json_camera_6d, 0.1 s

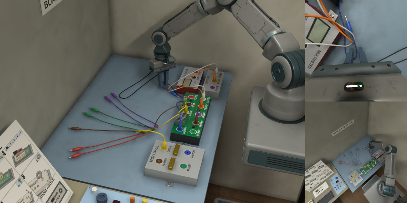R 48 -82 1794, 5 88 48, -88 27 -40, 17. Base. Camera 1008, 1 -81 -58
{"arm": {"position": [0.048, -0.082, 1.794], "rotation": [0.479, 0.402, -0.781, -0.877, 0.266, -0.400], "gripper": 0.017}, "base": [0.000, 0.000, 0.000]}

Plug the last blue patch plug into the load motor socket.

{"arm": {"position": [0.048, -0.073, 1.800], "rotation": [0.479, 0.403, -0.780, -0.877, 0.267, -0.400], "gripper": 0.017}, "base": [0.000, 0.000, 0.000]}
